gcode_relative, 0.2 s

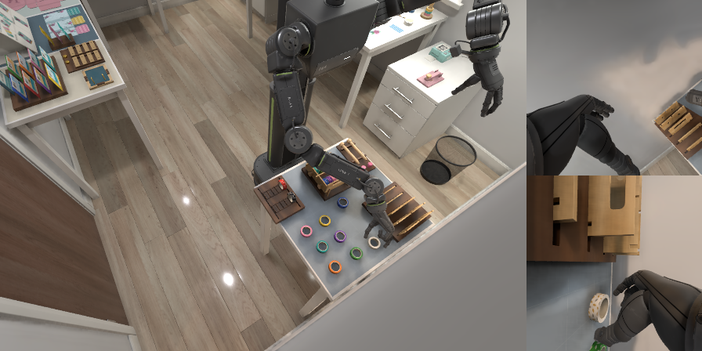R 686 -194 29, 33 -58 -74, 87 49 0, 39, tips 13 4 105, 13 74 106, 5 37 62, -8 34 55, -18 32 50. L 561 93 437, 0 0 -100, -100 0 0, 81, tips 13 10 103, 18 -89 104, 3 -90 105, -11 -90 102, -24 -88 86. Base. Camera 760 -722 986, -45 29 -84, 53 85 1

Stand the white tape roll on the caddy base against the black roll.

T1 G91 G1 X0.0 Y0.0 Z-11.5 A0.0 B0.0 C0.0 S23.9
T1 M100 (thumb) 0.0 8.9 0.0
T1 M100 (index) 0.0 -9.0 0.0
